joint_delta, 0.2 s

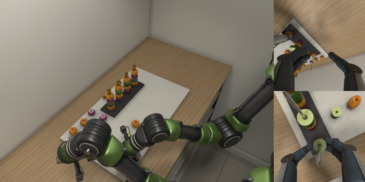R joints -42 20 103 -3 -79 154, 532 122 75, 30 -17 -94, -50 -87 0, 29, tips 0 -24 145, 12 22 147, -12 22 147. L joints 6 29 113 -8 -98 -143, 640 260 191, 22 -27 -94, 77 64 -1, 47, tips 0 33 145, 12 -31 146, -12 -32 147. Torso joints 588. Base. Camera 300 519 900, 30 -63 -71, -90 -43 0

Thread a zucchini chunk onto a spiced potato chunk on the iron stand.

R503508509499479504505t500497500i500503500m500504500 L467518442478536528501t500500500i500500500m500501500 B500500500
